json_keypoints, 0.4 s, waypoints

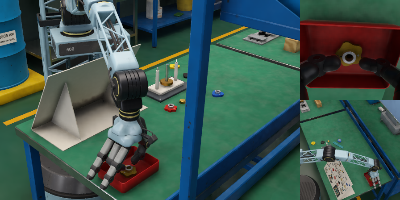R 963 -23 880, 1 -3 -100, 45 -89 3, 29, tips 0 -27 158, 30 124 157, 0 25 160, -30 124 158. Base. Camera 1905 -309 1640, -83 31 -47, 34 94 2
{"arm": {"points": [962.0, -19.9, 1000.4, 952.1, -1.4, 879.7, 974.4, -45.0, 881.1], "thumb": [0.0, -27.0, 157.6], "index": [30.3, 124.5, 157.2], "middle": [0.0, 25.3, 159.8], "ring": [-30.3, 123.6, 158.0]}, "base": [0.0, 0.0, 0.000]}

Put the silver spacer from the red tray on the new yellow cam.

{"arm": {"points": [962.0, -20.2, 997.6, 951.2, 0.0, 876.9, 975.3, -47.2, 878.5], "thumb": [0.0, -29.4, 157.6], "index": [30.3, 124.9, 156.9], "middle": [0.0, 27.2, 159.8], "ring": [-30.3, 125.1, 156.9]}, "base": [0.1, 0.0, 0.000]}
